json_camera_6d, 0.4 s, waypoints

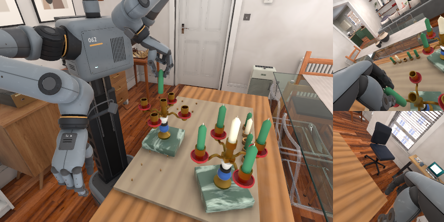R -204 175 451, 1 85 53, 0 53 -85, 28, tips 16 16 123, 26 76 125, 6 43 75, -13 40 67. L -21 -141 673, 2 86 51, -98 12 -16, 12, tips 16 -31 123, 25 -60 125, 6 -59 124, -14 -43 57. Base. Camera 567, -1 -85 -53
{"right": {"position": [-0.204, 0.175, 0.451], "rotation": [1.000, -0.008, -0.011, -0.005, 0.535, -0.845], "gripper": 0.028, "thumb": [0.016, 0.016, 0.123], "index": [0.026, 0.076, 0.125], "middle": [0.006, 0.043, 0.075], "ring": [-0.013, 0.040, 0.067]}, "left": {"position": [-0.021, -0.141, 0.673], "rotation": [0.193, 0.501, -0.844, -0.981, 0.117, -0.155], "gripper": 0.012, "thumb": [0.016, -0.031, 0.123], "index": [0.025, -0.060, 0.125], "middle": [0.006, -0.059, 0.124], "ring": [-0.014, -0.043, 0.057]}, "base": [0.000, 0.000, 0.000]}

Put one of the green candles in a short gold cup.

{"right": {"position": [-0.204, 0.175, 0.451], "rotation": [1.000, -0.008, -0.011, -0.005, 0.535, -0.845], "gripper": 0.027, "thumb": [0.017, 0.015, 0.123], "index": [0.026, 0.076, 0.125], "middle": [0.006, 0.044, 0.074], "ring": [-0.013, 0.041, 0.066]}, "left": {"position": [-0.093, -0.137, 0.684], "rotation": [0.303, 0.486, -0.819, -0.953, 0.174, -0.249], "gripper": 0.000, "thumb": [0.019, -0.053, 0.115], "index": [0.024, -0.047, 0.120], "middle": [0.006, -0.051, 0.120], "ring": [-0.013, -0.043, 0.057]}, "base": [0.000, 0.000, 0.000]}
